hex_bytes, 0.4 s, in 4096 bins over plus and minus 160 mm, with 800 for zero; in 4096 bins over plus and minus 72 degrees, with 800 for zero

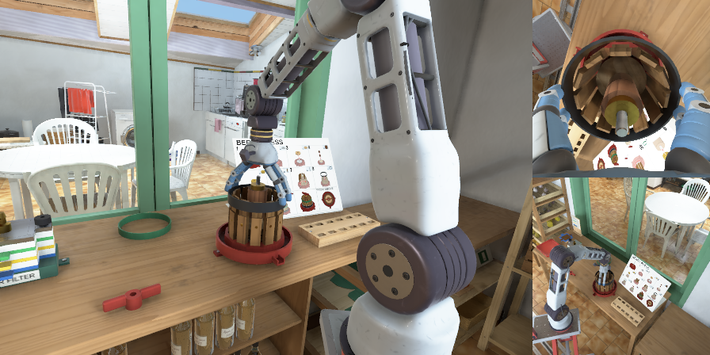R -5 277 791, 0 100 0, -89 0 46, 126, tips 19 -84 141, 18 85 140, -18 84 140, -18 -85 140. Camera 437, 2 28 96, 100 -7 0

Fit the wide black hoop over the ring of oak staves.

80E801913800800800000800800800800800800800800800800800800
